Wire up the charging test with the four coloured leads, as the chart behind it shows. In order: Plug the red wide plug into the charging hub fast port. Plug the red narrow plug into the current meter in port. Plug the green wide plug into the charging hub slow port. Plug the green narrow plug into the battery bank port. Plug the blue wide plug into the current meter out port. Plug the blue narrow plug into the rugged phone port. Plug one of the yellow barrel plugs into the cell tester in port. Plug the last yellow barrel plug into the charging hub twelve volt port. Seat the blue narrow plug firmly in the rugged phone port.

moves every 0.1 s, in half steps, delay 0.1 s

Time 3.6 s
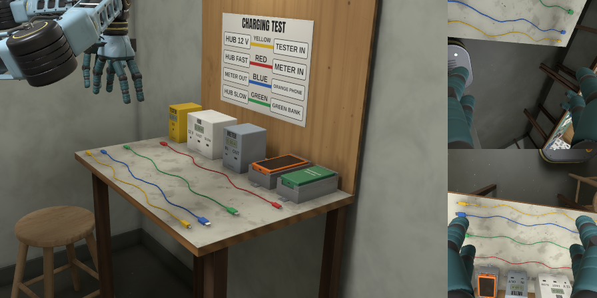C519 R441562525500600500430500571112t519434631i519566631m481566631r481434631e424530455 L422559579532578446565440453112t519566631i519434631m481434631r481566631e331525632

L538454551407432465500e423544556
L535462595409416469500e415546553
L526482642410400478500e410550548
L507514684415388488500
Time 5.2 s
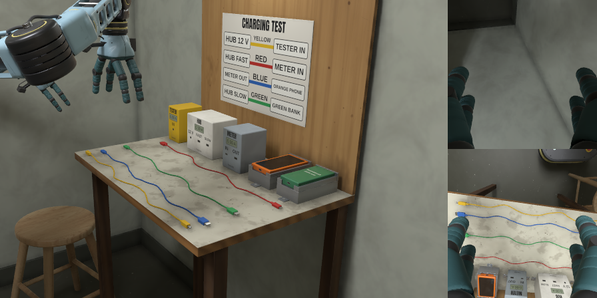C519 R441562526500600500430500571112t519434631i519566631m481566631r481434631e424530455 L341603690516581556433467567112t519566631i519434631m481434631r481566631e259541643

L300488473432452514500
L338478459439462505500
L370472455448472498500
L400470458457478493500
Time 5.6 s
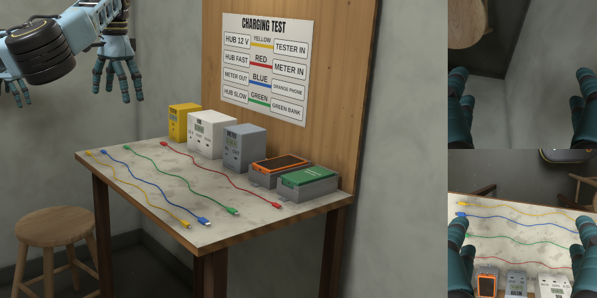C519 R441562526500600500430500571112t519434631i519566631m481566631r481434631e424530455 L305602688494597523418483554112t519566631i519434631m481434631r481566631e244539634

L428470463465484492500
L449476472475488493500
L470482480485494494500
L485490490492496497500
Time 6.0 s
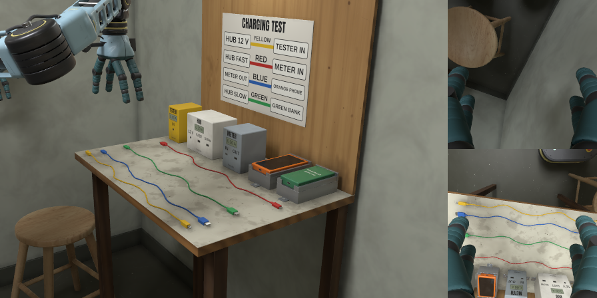C519 R441562526500600500430500571112t519434631i519566631m481566631r481434631e424530455 L291598681497600501412497547112t519566631i519434631m481434631r481566631e237537628

L493496495
hold
hold
hold
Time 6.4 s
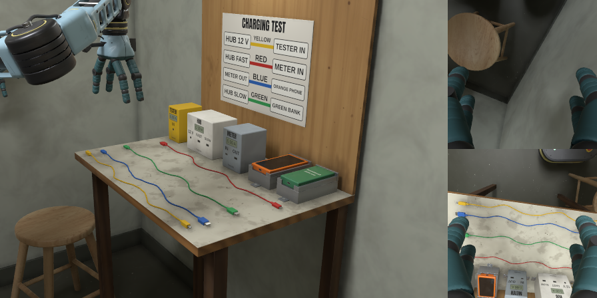C519 R441562526500600500430500571112t519434631i519566631m481566631r481434631e424530455 L289597680498600497411500546112t519566631i519434631m481434631r481566631e236537627

hold
hold
L498498496
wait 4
B501498499
B504493495
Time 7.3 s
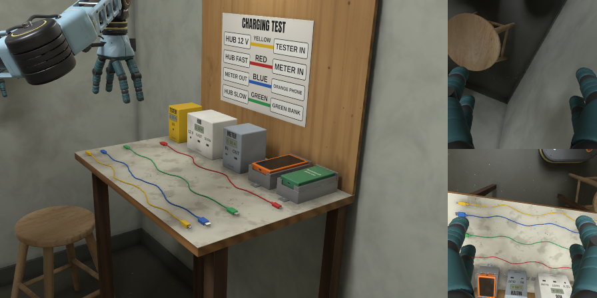C519 R441562526500600500430500571112t519434631i519566631m481566631r481434631e424530455 L289597680498600497411500546112t519566631i519434631m481434631r481566631e236537627

B507484489
B511475483
B515466477
B519459472
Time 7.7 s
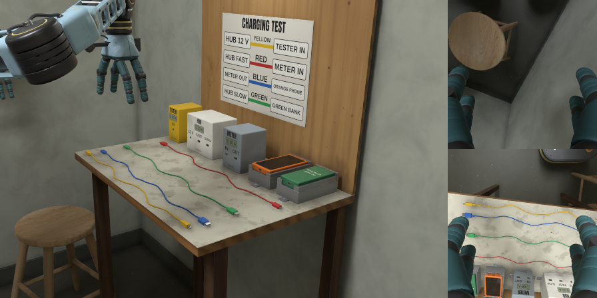C519 R446561520500600499432501573112t519434631i519566631m481566631r481434631e428530450 L298597679499600497412500548112t519566631i519434631m481434631r481566631e245537627

B521452468
B524447464
B525442461
B527438458
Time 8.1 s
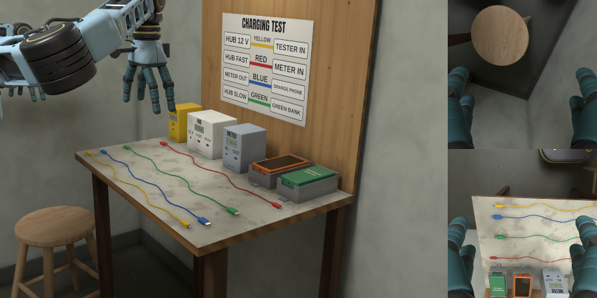C519 R465561501500600499438500579112t519434631i519566631m481566631r481434631e440530432 L332597672498600497417500556112t519566631i519434631m481434631r481566631e274537625

L500496496 B528435456
B529433455
B528433455
R498500498 B528434456
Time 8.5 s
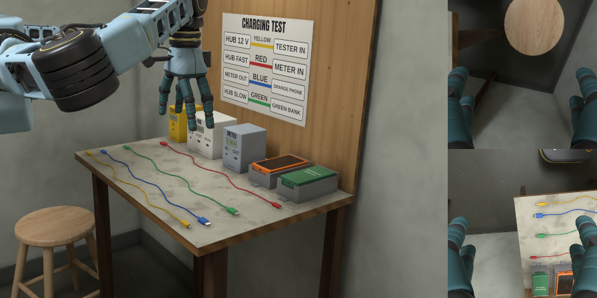C519 R487562470500600500449500586112t519434631i519566631m481566631r481434631e454530406 L377597657498600498425500566112t519566631i519434631m481434631r481566631e313537618

B527437457
B526440459
B524445462
B522450466
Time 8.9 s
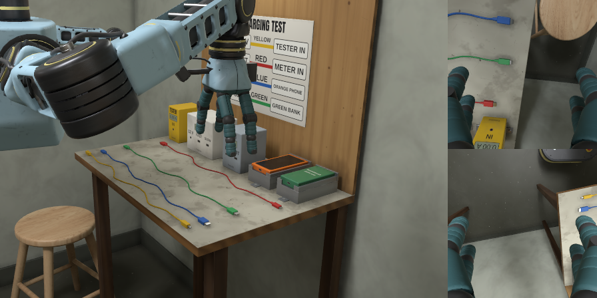C519 R506562438500600500460500592112t519434631i519566631m481566631r481434631e464530378 L420597636497600498434500575112t519566631i519434631m481434631r481566631e351537606

B519457471
B516464476
B513472481
B510480486
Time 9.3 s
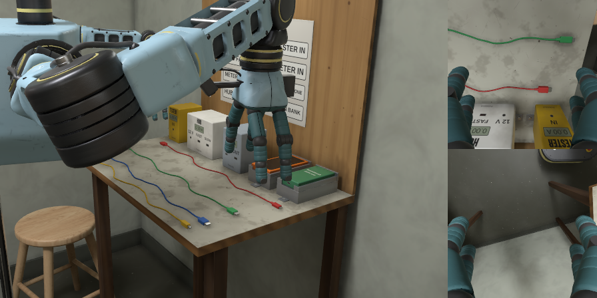C519 R516562413499600500468500595112t519434631i519566631m481566631r481434631e469530357 L448597619497600499440499580112t519566631i519434631m481434631r481566631e377537595

B505489492
hold
hold
hold
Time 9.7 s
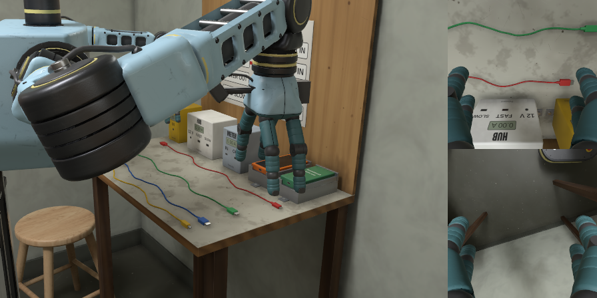C519 R519562406499600500471500596112t519434631i519566631m481566631r481434631e471530351 L457597613497600499443499582112t519566631i519434631m481434631r481566631e385537591

hold
hold
hold
hold
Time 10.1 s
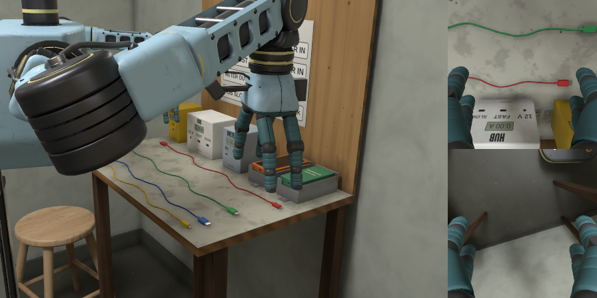C519 R518562406500600500471500596112t519434631i519566631m481566631r481434631e471530351 L456597614497600498443500582112t519566631i519434631m481434631r481566631e385537591

R496498500
hold
hold
hold
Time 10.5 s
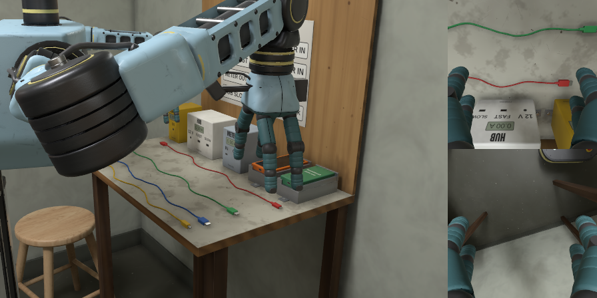C519 R518562406500600500471500596112t519434631i519566631m481566631r481434631e471530351 L456597613497600498443500582112t519566631i519434631m481434631r481566631e385537591

L495498511t500489500i500511500m500511500r500489500
L489498529t500488500i500512500m500512500r500488500
L479498556t500489500i500511500m500511500r500489500
L471502581t500489499i500510499m500510499r500490499
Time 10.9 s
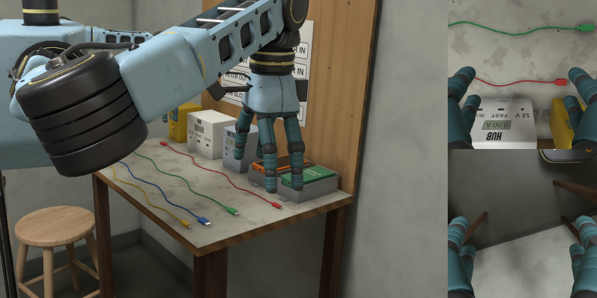C519 R518562406500600500471500596112t519434631i519566631m481566631r481434631e471530351 L455597616497600498443500582097t519556631i519443632m481443632r481557632e385537591

L464516605t500489499i500511500m500511500r500489500
L461536612t500489495i500511497m500511497r500489497
L467572595t500486487i500512490m500512490r500488490
L476604566t500484483i500514485m500514485r500486485
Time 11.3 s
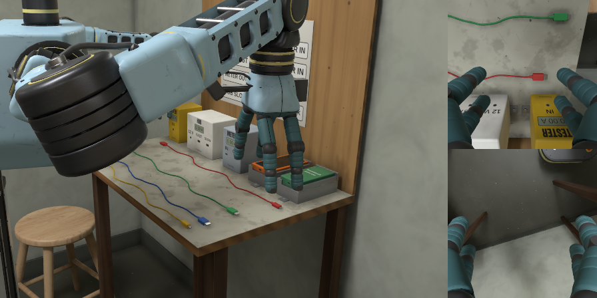C519 R518562406500600500471500596112t519434631i519566631m481566631r481434631e471530351 L450600632497600497443501582072t519543629i519455630m481455630r481545630e387537592

L486618535t500487485i500515483m500515483r500485483
L492614515t500491490i500512487m500512487r500488487
L496590504t500492494i500509490m500509490r500491490
L498566500t500491496i500509494m500509494r500491494
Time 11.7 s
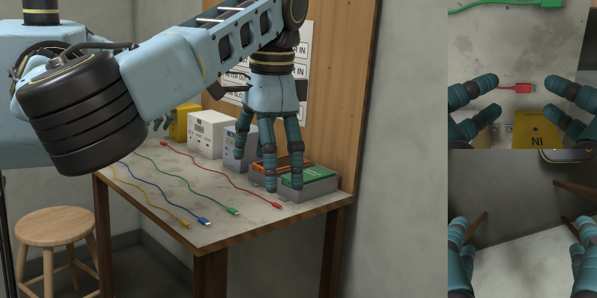C519 R518562406500600500471500596112t519434631i519566631m481566631r481434631e471530351 L448619639497600497443500582040t519527611i519471613m481471613r481529613e393539593

L498536498t500490498i500509497m500509497r500491497
Lt500488500i500510499m500510499r500490499
L498504498t500492500i500512499m500512499r500488499
Li500505500m500505500r500495500
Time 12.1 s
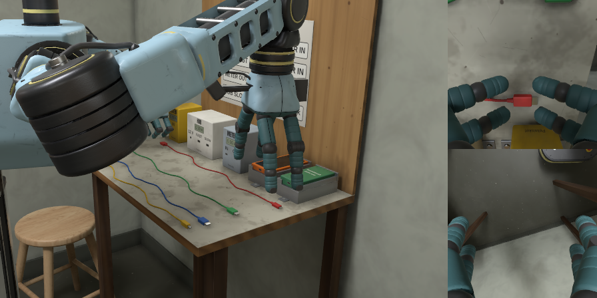C519 R518562406500600500471500596112t519434631i519566631m481566631r481434631e471530351 L448625639497600498443500582017t519515609i519481609m481481609r481519609e396541594

Lt500497500i500505500m500505500r500495500
Lt500499499i500502499m500502499r500498499
L506502503t500499500i500504500m500504500r500496500
L519510512t500496498i500506497m500506497r500494497
L530520518t500499500i500502500m500502500r500498500
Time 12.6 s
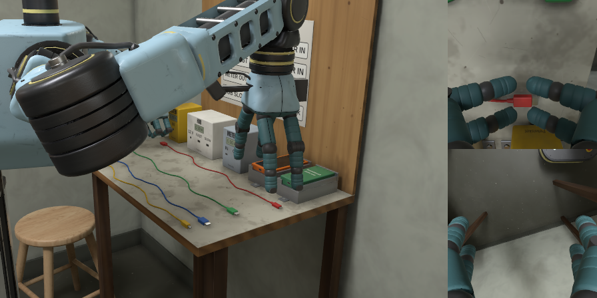C519 R518562406500600500471500596112t519434631i519566631m481566631r481434631e471530351 L448625639497600498443500582007t519511609i519488609m481488609r481513609e396541594

L536526522t500497498i500504497m500504497r500496497
L530530518500502498500t500502501i500499501m500499501r500501501
L517532510
L506528505
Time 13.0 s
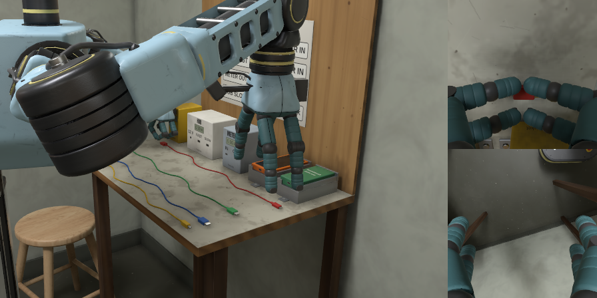C519 R519562406500600500471500596112t519434631i519566631m481566631r481434631e471530351 L453629642497600498443500582001t519509608i519491607m481491607r481509607e404544595

L500522500500500500500
L496514498
L493508493500504500500
L487502490500508500500
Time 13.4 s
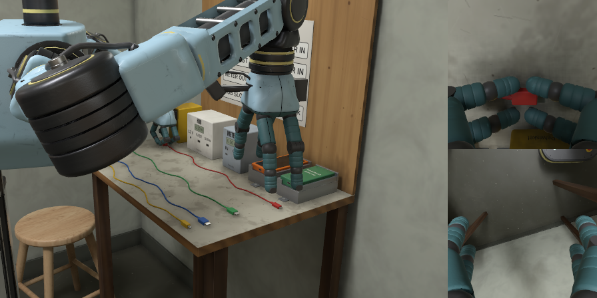C519 R518562406500600500471500596112t519434631i519566631m481566631r481434631e471530351 L454634643498600497443501582005t519511609i519490608m481490608r481510608e407546595

L480500486500512500500
L474500481500516500500
L470500478500518500500m500499501r500501501
L472500479500518500500
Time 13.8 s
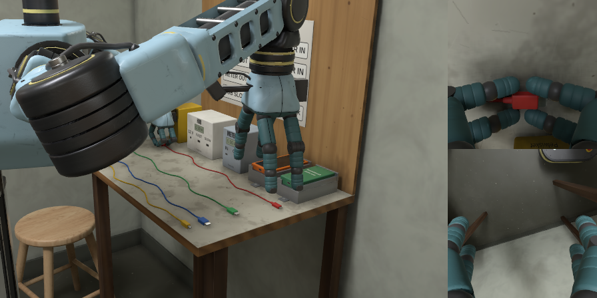C519 R518562406500600500471500596112t519434631i519566631m481566631r481434631e471530351 L452634641497600498448501585005t519511609i519490609m481490608r481510608e404545595

L476500483500514500500
L483496490500510500500
L491490495m500499502r500501502
L496480498t500510500i500489500m500487501r500513501
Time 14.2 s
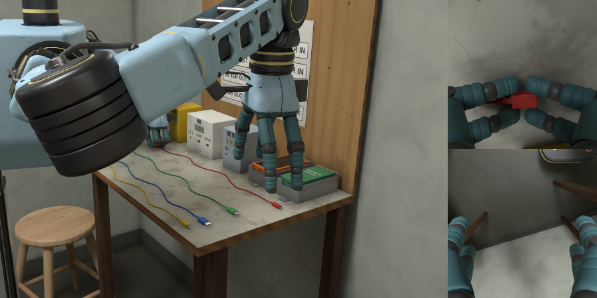C519 R518562406500600500471500596112t519434631i519566631m481566631r481434631e471530351 L448634639497600498456500590005t519511609i519490609m481490609r481510608e399543594

L498472498m500489500r500511500
L500472496500492500500i500491500m500491499r500509499
L503478494500476500500m500497499r500503499
L505486494500454500500
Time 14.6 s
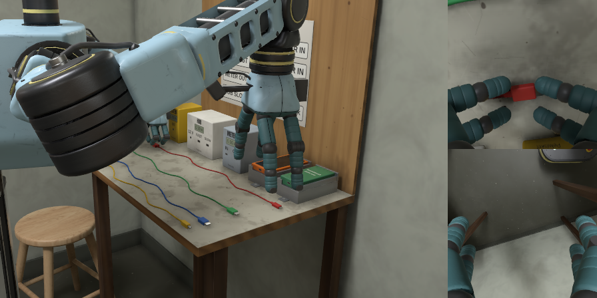C519 R518562406500600500471500596112t519434631i519566631m481566631r481434631e471530351 L447631638497600498456500590023t519520609i519481609m481480609r481520609e397542594

L505490493498434500500
L505492493498418500500
L505492493498410500500
L505492491498406500500
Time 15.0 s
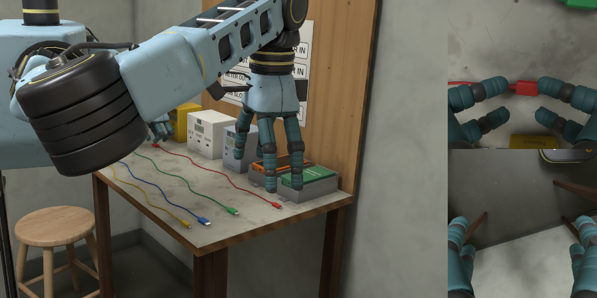C519 R518562406500600500471500596112t519434631i519566631m481566631r481434631e471530351 L448629637498600497430501571025t519521609i519480609m481479609r481521609e396542594

L505492491498406500500
L503492490498404500500
L503492492498404502500
L503492492498404502500
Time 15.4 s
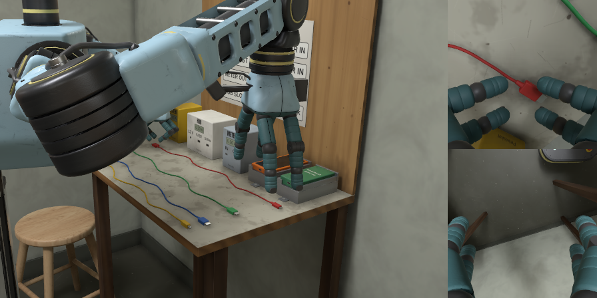C519 R518562406500600500471500596112t519434631i519566631m481566631r481434631e471530351 L449628636500600495403501525025t519521609i519480609m481479609r481521609e395541594

L503492492498404500500
L503492490500408500500
L505490491500414500500
L505492493500428500500
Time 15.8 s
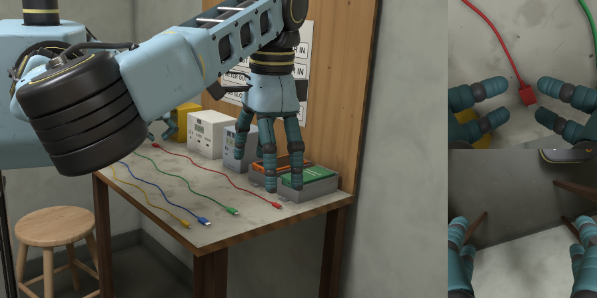C519 R518562406500600500471500596112t519434631i519566631m481566631r481434631e471530351 L450627635502600495404501471025t519521609i519480609m481479609r481521609e394541594

L507492495498444500500
L504494496498464500500
L502496496500480500500
L500498498500492500500
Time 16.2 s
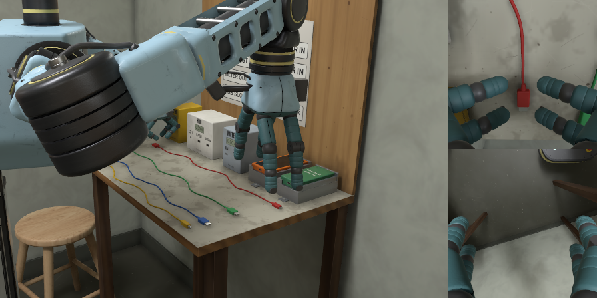C519 R518562406500600500471500596112t519434631i519566631m481566631r481434631e471530351 L451626634504600495420500439025t519521609i519480609m481479609r481521609e394540594

hold
hold
hold
L496510496500508500500
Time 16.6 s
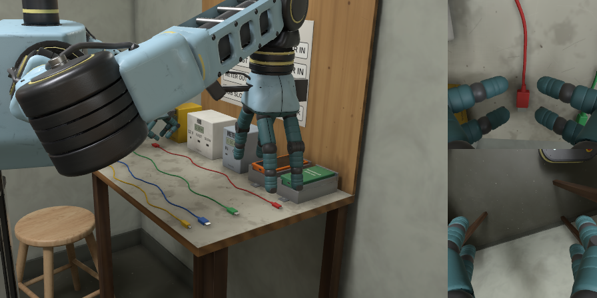C519 R518562406500600500471500596112t519434631i519566631m481566631r481434631e471530351 L451626634504600496423500437025t519521609i519480609m481479609r481521609e394540594

L496524496502512500500
L496536496502512500500
L498542498
L496540498
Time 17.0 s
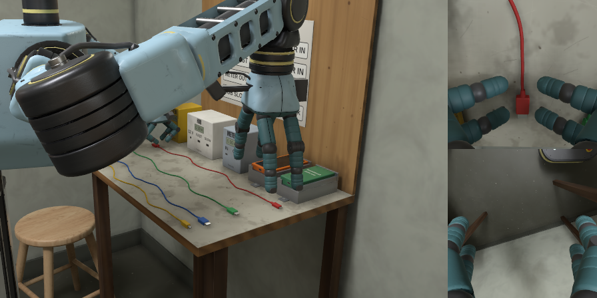C519 R518562406500600500471500596112t519434631i519566631m481566631r481434631e471530351 L451630634503600496419500441025t519521609i519480609m481479609r481521609e394541594

L498532498
L498522498
L498516498t500495500i500505500m500505500r500495500
Lm500504501r500496501
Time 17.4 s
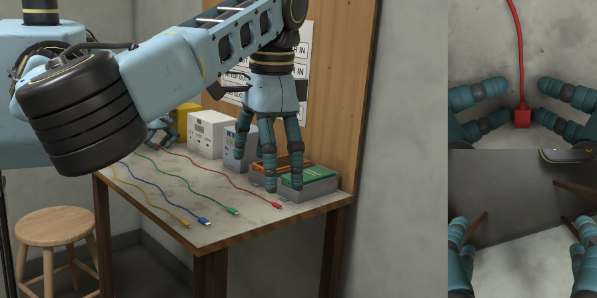C519 R518562406500600500471500596112t519434631i519566631m481566631r481434631e471530351 L451634634503600496419500441025t519521609i519480609m481480608r481520608e396542594

Lt500495500
Lt500495500i500505500m500503501r500497501
Lt500495501i500505501m500503502r500497502
Lm500503502r500497502
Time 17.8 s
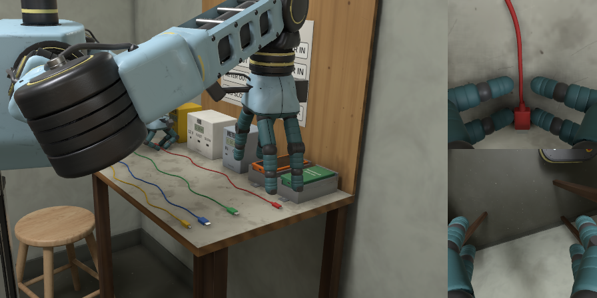C519 R518562406500600500471500596112t519434631i519566631m481566631r481434631e471530351 L451634633503600497419501441012t519514609i519485609m481484607r481516607e397543594

Lt500496501i500505501m500498502r500502502
Lt500495500i500505500
Lt500495500i500505500
Lt500495500i500505500
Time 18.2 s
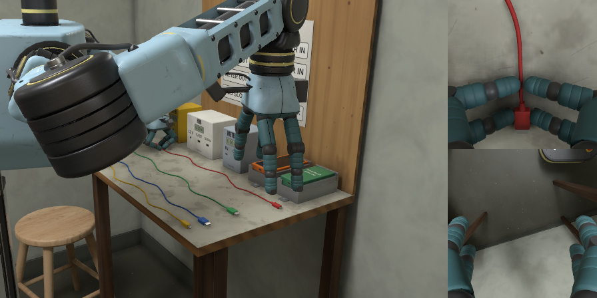C519 R518562406500600500471500596112t519434631i519566631m481566631r481434631e471530351 L451634633503600497419501441001t519508609i519491609m481485607r481515607e397543594

Lt500496500i500505500
Lt500495500
Lt500499500i500501500m500499502
Lt500496497i500507495m500506498r500494498
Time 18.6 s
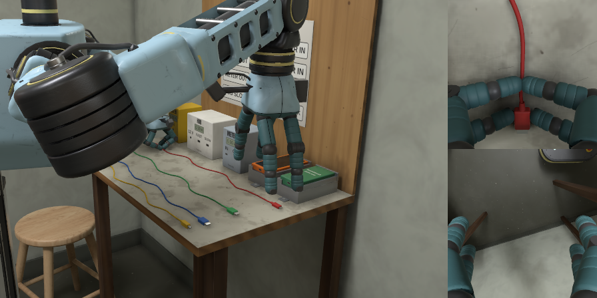C519 R518562406500600500471500596112t519434631i519566631m481566631r481434631e471530351 L451634633503600497419501441000t519505609i519492609m481484607r481516607e397543594

Lt500492492i500514488m500513492r500487492
Lt500489490i500518484m500517488r500483488
L498506500i500517485r500485489
L498492500
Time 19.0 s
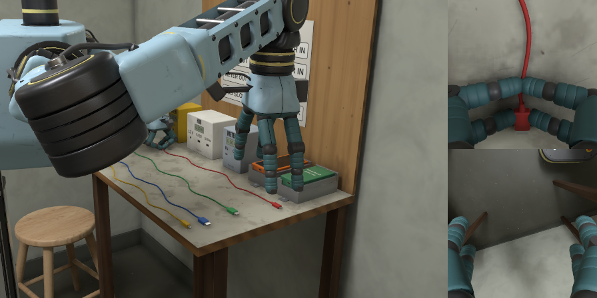C519 R518562406500600500471500596112t519434631i519566631m481566631r481434631e471530351 L451635633503600497419501441000t519505608i519494608m481486606r481513606e397543594

L498472498498502500500m500515490r500486490
L499444494498512500500
L502420486500524500500
L503420472500544500500
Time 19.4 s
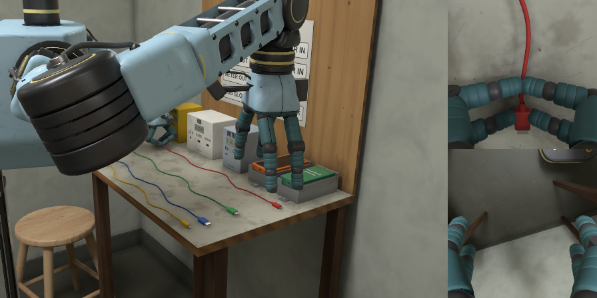C519 R518562407500600500471500596112t519434631i519566631m481566631r481434631e471530351 L451630633503600496417500444000t519505608i519494608m481487607r481514607e395542594

L509432461500560500500r500485489
L511454453500570500500
L512472449500574500500
L514486447502576500500
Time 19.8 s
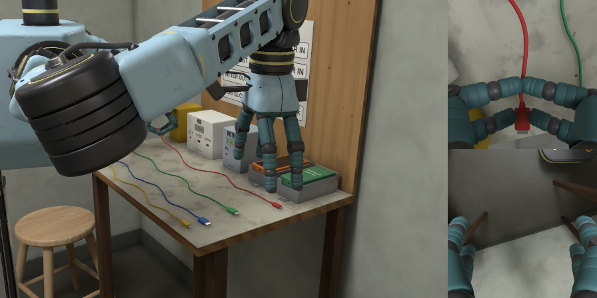C519 R518562406500600500471500596112t519434631i519566631m481566631r481434631e471530351 L453619627502600496403501474000t519505608i519494608m481487607r481513607e390538593

L512496447502576500500
L512502447502576500500
L514506447500576500500
L516508448500576500500
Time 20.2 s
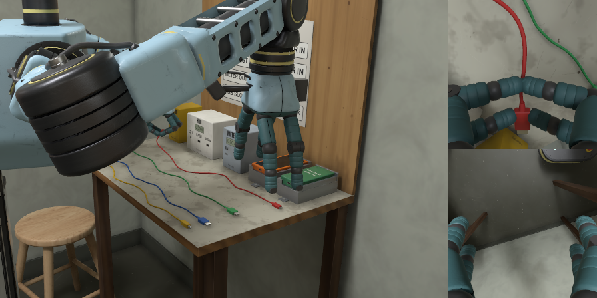C519 R518562406500600500471500596112t519434631i519566631m481566631r481434631e471530351 L455619618500600497402500517000t519505608i519494608m481487607r481513607e389537592

L520510448500576500500
L528512451500576498500
L539514458500574498500
L551518476500568500500
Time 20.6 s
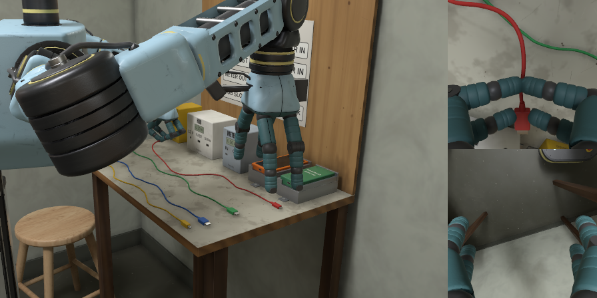C519 R518562406500600500471500596112t519434631i519566631m481566631r481434631e471530351 L459620610499600498418500557000t519505608i519494608m481487607r481513607e390538593

L561520493500560500500
L559518509500540500500
L550512518m500515488
L530506516
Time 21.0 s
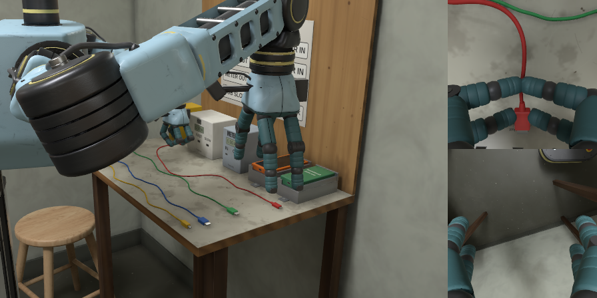C519 R519562406500600500471500596112t519434631i519566631m481566631r481434631e471530351 L468624609498600498440500580000t519505608i519494608m481487607r481513607e398542594

hold
hold
hold
hold
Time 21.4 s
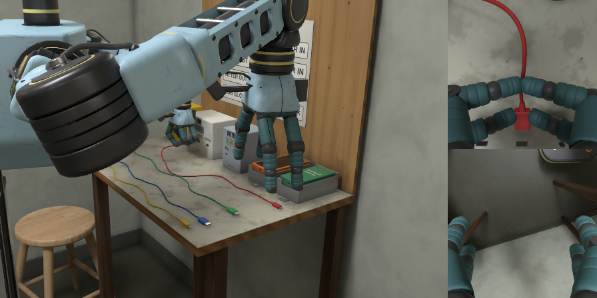C519 R518562406500600500471500596112t519434631i519566631m481566631r481434631e471530351 L471624611498600498441500581000t519505608i519494608m481487607r481513607e402544595

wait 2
L504500502498504502500
L509502507496506504500
L513502510
L515500512
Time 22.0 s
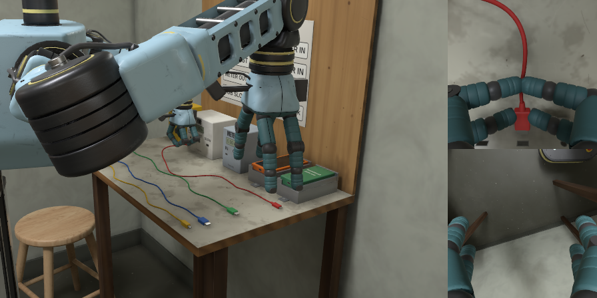C519 R518562406500600500471500596112t519434631i519566631m481566631r481434631e471530351 L472624612497600497443501582000t519505608i519494608m481487607r481513607e403544595

L515498510e518502500
L513498510e518500500
L513498510e518500500
L513498510
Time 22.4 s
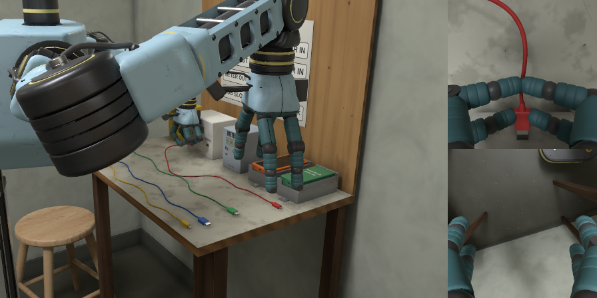C519 R518562406500600500471500596112t519434631i519566631m481566631r481434631e471530351 L475625613496600496443501582000t519505608i519494608m481487607r481513607e407545595

L515500510
L517500510
L517500510
L513498510
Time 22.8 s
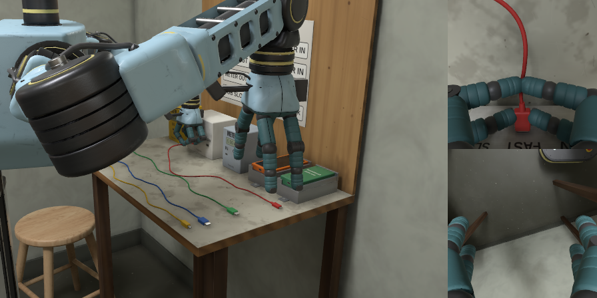C519 R518562406500600500471500596112t519434631i519566631m481566631r481434631e471530351 L477625615496600496443501582000t519505608i519494608m481487607r481514607e410546595

L509498507
hold
hold
hold
L502500502
